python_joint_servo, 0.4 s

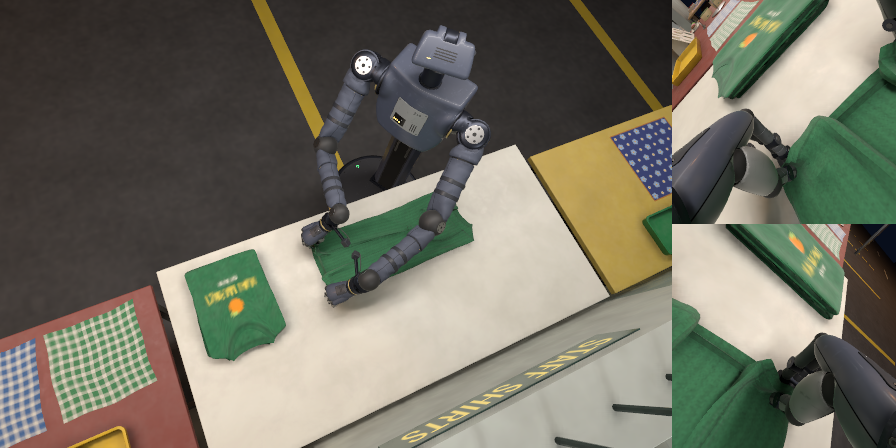R joints 44 0 -49 72 -1 -92 71, 617 -26 17, -3 2 -100, 88 -47 -3, 1, tips 15 30 124, 21 46 124, 3 47 125, -13 47 122, -28 49 109. L joints 58 14 -40 42 57 -59 -31, 719 153 17, -2 2 -100, -76 65 3, 0, tips 14 -35 124, 21 -49 125, 8 -49 125, -13 -47 122, -27 -49 109. Torso joints 692. Base. Camera 1067 207 1584, -34 -13 -93, -59 80 11
right.servo_j([0.771, 0.001, -0.854, 1.256, -0.020, -1.605, 1.242])
right.gripper.move(0.001)
right.move_thumb(0.015, 0.030, 0.124)
right.move_index(0.021, 0.046, 0.124)
right.move_middle(0.003, 0.047, 0.125)
right.move_ring(-0.013, 0.047, 0.122)
right.move_little(-0.028, 0.049, 0.109)
left.servo_j([1.008, 0.238, -0.700, 0.730, 0.999, -1.022, -0.550])
left.gripper.move(0.000)
left.move_thumb(0.014, -0.035, 0.124)
left.move_index(0.021, -0.049, 0.125)
left.move_middle(0.008, -0.049, 0.125)
left.move_ring(-0.013, -0.047, 0.122)
left.move_little(-0.027, -0.049, 0.109)
torso.move(0.692)
base.move(0.000, 0.000, 0.000)

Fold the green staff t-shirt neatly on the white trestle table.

right.servo_j([0.795, 0.004, -0.836, 1.303, -0.011, -1.667, 1.217])
right.gripper.move(0.000)
right.move_thumb(0.019, 0.064, 0.109)
right.move_index(0.019, 0.029, 0.115)
right.move_middle(0.005, 0.037, 0.120)
left.servo_j([1.023, 0.260, -0.697, 0.793, 0.991, -1.076, -0.506])
left.move_thumb(0.019, -0.068, 0.108)
left.move_index(0.018, -0.029, 0.115)
left.move_middle(0.005, -0.040, 0.120)
